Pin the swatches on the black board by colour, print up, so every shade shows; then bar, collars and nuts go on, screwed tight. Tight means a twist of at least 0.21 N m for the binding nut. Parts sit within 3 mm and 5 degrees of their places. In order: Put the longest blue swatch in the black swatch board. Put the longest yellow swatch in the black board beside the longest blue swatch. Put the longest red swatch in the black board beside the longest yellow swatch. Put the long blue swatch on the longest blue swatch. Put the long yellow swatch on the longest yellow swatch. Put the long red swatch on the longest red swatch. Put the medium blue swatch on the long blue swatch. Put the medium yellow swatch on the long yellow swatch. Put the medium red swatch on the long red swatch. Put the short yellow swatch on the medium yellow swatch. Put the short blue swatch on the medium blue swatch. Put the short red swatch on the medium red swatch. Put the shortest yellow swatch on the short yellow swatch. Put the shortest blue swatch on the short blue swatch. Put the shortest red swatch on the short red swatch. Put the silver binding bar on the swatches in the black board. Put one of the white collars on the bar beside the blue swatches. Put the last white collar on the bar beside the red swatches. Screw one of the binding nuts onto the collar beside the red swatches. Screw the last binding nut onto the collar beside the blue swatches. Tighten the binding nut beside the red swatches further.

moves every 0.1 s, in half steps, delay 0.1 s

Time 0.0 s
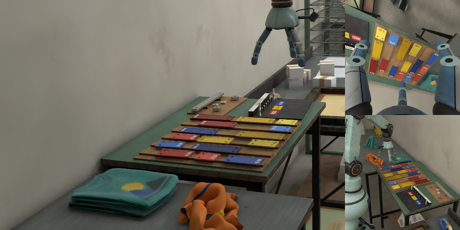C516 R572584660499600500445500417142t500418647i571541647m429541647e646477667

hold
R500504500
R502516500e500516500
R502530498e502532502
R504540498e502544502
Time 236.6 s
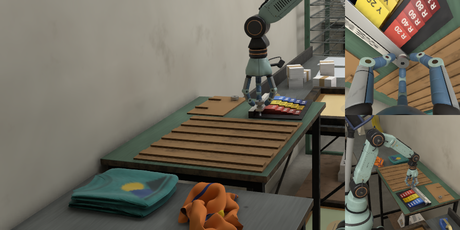C516 R563630719499600500499500400036t500474646i523513646m478513647e630520691

R500500500500386500500
R500500500500408500500
R500500500500438500500
R500500500500468500500
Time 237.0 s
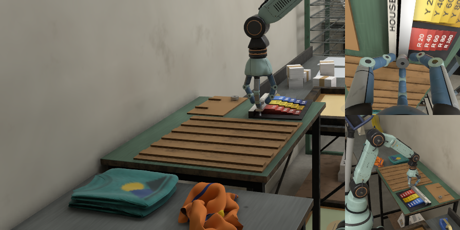C516 R563630719500600500572500431036t500474646i523513646m478513647e630520691

R500500500500490500500
hold
hold
R500500500500502500500t500509500i496497500m505497499
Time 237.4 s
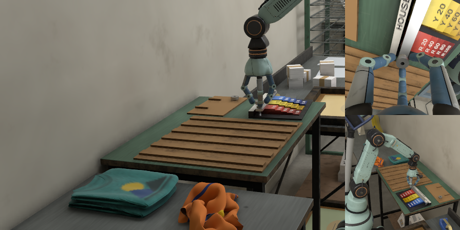C516 R563630719500600500582500442036t500474646i523513646m478513647e630520691

R500500500500504500500
R500500500500506500500t500504500i496498500m505498500
R500500500500506500500t500499500i496498500m504498500
R500500500500514500500i496498500m499500500
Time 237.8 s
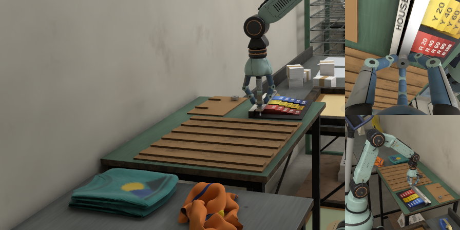C516 R563630719500600500580500440027t500479647i519511647m482511647e630520691

R500500500502528500500t500505498i497498498m503498498
R500502500502552500500t500509497i493496496m508496496
R500502498500576502500i492497496m508495496
R500500500500598500500t500506498
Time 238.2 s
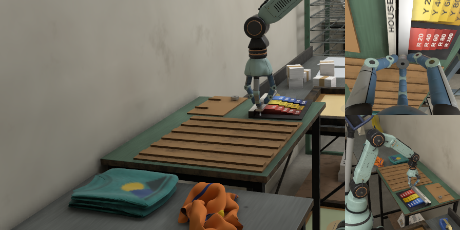C516 R563630719500600501559501419024t500481646i519509646m483511646e630520691

R500500500500612500500i491498497m507494497
R500500498500618500500t500507497i490497496m508493496
R500500498500616500500t500508497i489497496m509492496
R498500500500618500500i488497495m510492495
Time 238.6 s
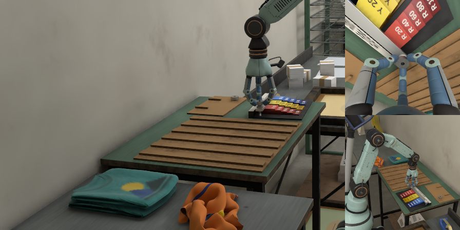C516 R563630719500600501478500402023t500481646i518509646m483511646e630520691

R498500500500618500500m510493495
R498500500500616500500
R498500500500618500500
R498500500500618500500
